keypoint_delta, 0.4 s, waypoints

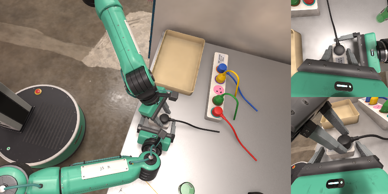R 85 757 243, 23 44 87, 96 1 -27, 106. L 98 720 240, 44 86 -26, -51 0 -86, 48. Camera 779, 4 91 41, 100 -4 0

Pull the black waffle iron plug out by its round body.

R499501502532500492473497506 L502504499500500500500500500
